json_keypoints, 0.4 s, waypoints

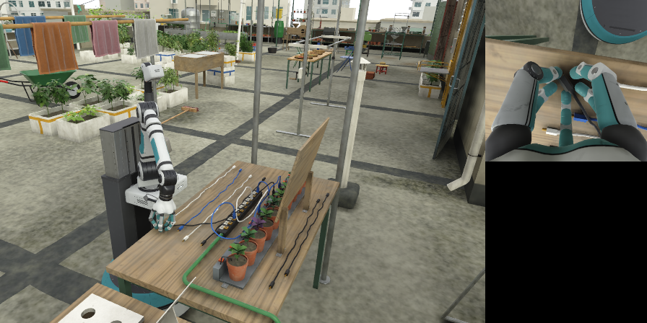R 353 -294 18, -12 -11 -99, 72 68 -17, 31, tips 0 -24 147, 22 -7 146, 14 19 146, -13 19 147, -23 -7 147. Base. Camera 1269 -1428 983, -38 83 -40, 91 42 3
{"arm": {"points": [367.8, -280.8, 136.4, 335.1, -311.6, 22.3, 371.6, -277.3, 13.9], "thumb": [0.0, -23.7, 146.9], "index": [22.1, -7.2, 146.5], "middle": [13.6, 19.2, 146.5], "ring": [-13.3, 18.6, 146.9], "little": [-22.5, -7.1, 146.8]}, "base": [0.0, 0.0, 0.000]}

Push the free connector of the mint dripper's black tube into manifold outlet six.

{"arm": {"points": [368.0, -280.1, 134.7, 335.2, -311.0, 20.6, 371.7, -276.7, 12.1], "thumb": [0.0, -24.0, 146.9], "index": [22.3, -7.6, 146.9], "middle": [14.1, 19.7, 146.7], "ring": [-13.5, 18.8, 147.2], "little": [-22.0, -6.8, 147.0]}, "base": [0.1, 0.1, 0.000]}
